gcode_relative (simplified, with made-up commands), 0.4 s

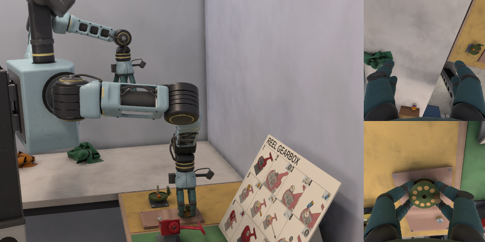R 443 -90 28, 0 0 -100, -35 -94 0, 36, tips 19 -26 131, 19 26 131, -19 26 131, -19 -26 131. L 426 410 330, 0 0 -100, 0 -100 0, 112, tips 19 66 131, 19 -66 131, -19 -66 131, -19 66 131. Base. Camera -215 -1522 679, 40 89 -22, 91 -42 -3

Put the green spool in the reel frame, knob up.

T1 G91 G1 X0.1 Y0.2 Z11.5 A0.0 B0.0 C0.0 S20.7
T1 M100 (index) 0.0 -1.5 -0.3
T1 M100 (ring) 0.0 1.6 -0.7
